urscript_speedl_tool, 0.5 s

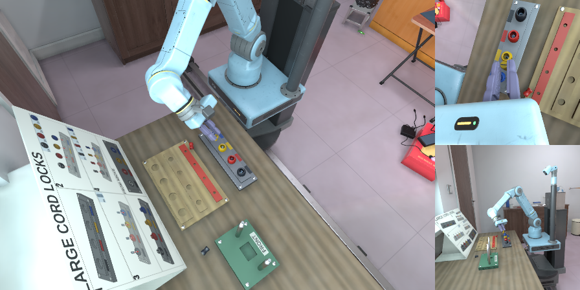R 9 617 421, 66 67 -34, -48 2 -88, 11. Base. Camera 695, 3 85 53, 100 -4 0

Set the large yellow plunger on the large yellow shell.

speedl(in_tool([0.000, -0.005, 0.047, -0.31, 0.26, 0.22]), a=5)
rq_move(232)
set_base([0.000, 0.000, 0.000])
